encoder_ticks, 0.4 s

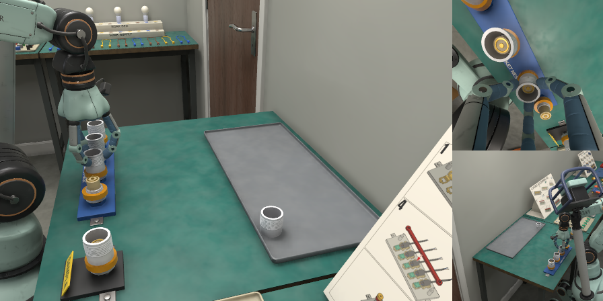R joints -27 -46 141 -6 73 85, 147 48 76, 0 1 -100, 54 -84 -1, 34, tips 0 -25 146, 23 11 146, -20 14 146. Torso joints 23. Base. Camera 237 -691 444, 23 86 -46, 97 -26 0
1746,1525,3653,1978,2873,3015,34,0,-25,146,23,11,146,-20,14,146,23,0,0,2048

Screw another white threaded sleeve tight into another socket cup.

1743,1530,3653,1977,2870,3427,18,0,-15,142,6,8,139,-9,-1,139,23,0,0,2048
